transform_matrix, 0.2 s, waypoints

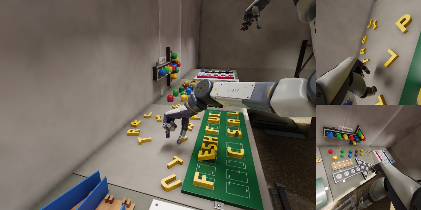R 516 59 461, 0 0 -100, 100 0 0, 96, tips 15 -12 123, 21 106 124, 4 106 125, -13 107 122, -28 104 102. L 222 590 61, -18 35 -92, -90 -44 0, 28, tips 15 -13 125, 15 -70 126, 6 -43 74, -10 -40 66, -22 -39 60. Base. Camera -345 784 413, 91 -22 -34, -25 -97 -3
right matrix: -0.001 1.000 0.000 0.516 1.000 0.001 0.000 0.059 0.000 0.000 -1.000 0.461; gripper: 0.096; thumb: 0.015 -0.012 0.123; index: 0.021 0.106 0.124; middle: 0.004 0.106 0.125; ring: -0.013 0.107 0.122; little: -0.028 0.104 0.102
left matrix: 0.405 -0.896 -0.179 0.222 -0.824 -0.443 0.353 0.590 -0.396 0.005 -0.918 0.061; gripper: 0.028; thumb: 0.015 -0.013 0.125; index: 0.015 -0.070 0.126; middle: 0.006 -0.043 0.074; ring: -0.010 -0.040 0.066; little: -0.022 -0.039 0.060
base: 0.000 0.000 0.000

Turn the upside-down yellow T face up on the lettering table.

right matrix: 0.000 1.000 0.000 0.516 1.000 0.000 0.000 0.059 0.000 0.000 -1.000 0.461
left matrix: 0.173 -0.977 -0.125 0.266 -0.806 -0.214 0.552 0.633 -0.566 0.005 -0.824 0.056; gripper: 0.018; thumb: 0.015 -0.023 0.125; index: 0.015 -0.066 0.126; middle: 0.006 -0.043 0.075; little: -0.021 -0.039 0.060
